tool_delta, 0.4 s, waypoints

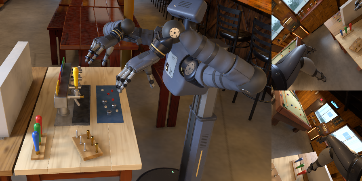R -143 486 1171, -45 87 -18, -46 -41 -79, 96, tips 15 -12 123, 24 105 124, 6 106 125, -10 40 66, -21 39 60. L 29 441 868, 0 100 0, 98 0 20, 96, tips 15 12 123, 21 -106 124, 4 -106 125, -13 -107 122, -28 -104 102. Base. Camera 969, 3 47 88, 100 -6 0

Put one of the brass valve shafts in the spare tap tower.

R494437537545520531500t500500500i499500500m500500500r499500500l500500500 L500500500
